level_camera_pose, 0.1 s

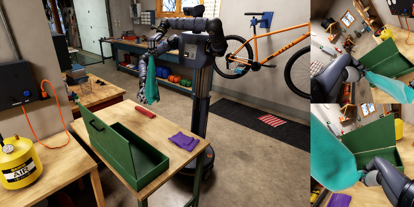R -78 649 1289, 56 50 -66, -76 0 -65, 0, tips 13 42 124, 22 48 125, 2 49 126, -13 47 122, -27 49 110. L -31 274 1223, -10 98 -19, 66 20 73, 0, tips 15 -47 123, 24 -55 127, 3 -45 124, -12 -47 122, -28 -49 109. Base. Camera 926, -1 46 89, 100 2 0
R480662572556550434424500435000t500500500i500500500m500500500r500500500l500500500 L492569556490598481566520573000t500500500i500500500m500500500r500500500l500500500 B500500500

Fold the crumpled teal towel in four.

R479662573557550434424500435000t505524488i497488494m503494495r500503500l499503500 Lt504473485i495524489m502506497r500499500
